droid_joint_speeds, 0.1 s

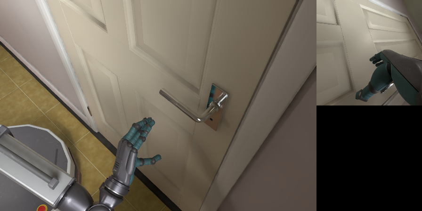R joints 35 72 179 106 -93 -149, 704 -189 848, 86 47 -21, -17 64 75, 93, tips 15 -10 122, 22 103 119, 4 105 123, -11 101 121, -26 99 100. Torso joints 521. Camera 691 -526 1502, 6 56 -82, 99 -12 -1

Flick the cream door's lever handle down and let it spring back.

[0.21, -0.02, -0.033, -0.06, -0.19, 0.04, 0.00, 0.000, 0.000, 0.000, 0.000, 0.000, 0.000, 0.000, 0.000, 0.000, 0.000, 0.000, 0.000, 0.000, 0.000, 0.000, 0.000]
